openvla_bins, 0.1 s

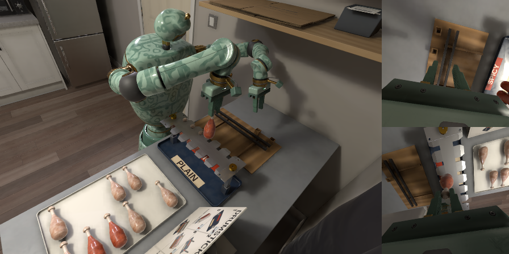R 84 -58 697, -7 73 68, -76 40 -51, 21. L 333 -94 947, 11 85 52, -76 41 -51, 36. Base. Camera 754, 6 -73 -68

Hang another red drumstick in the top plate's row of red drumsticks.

139 126 139 128 128 128 42 128 128 128 128 128 128 84 128 128 128
